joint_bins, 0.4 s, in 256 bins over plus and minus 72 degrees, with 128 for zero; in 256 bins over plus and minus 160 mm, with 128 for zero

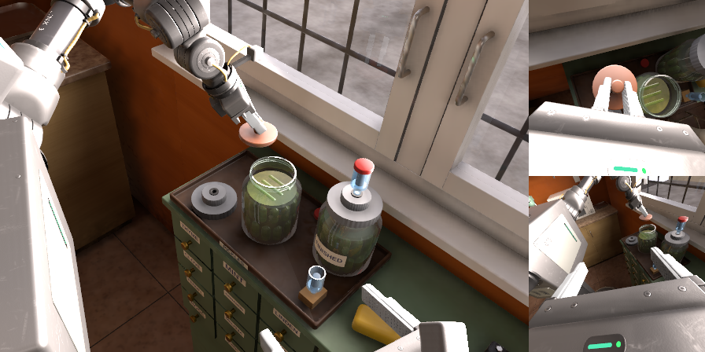R joints 69 68 -26 124 -53 51 -88, 379 -226 383, -7 94 -32, 100 7 0, 110. L joints 124 51 -108 129 -72 -10 -20, 530 303 215, 55 -6 -83, -11 -99 0, 21. Torso joints 736. Camera 214 -415 803, 31 66 -69, 92 -39 5

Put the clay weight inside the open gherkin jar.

128 128 128 128 128 128 129 255 127 111 132 131 133 129 134 27 127
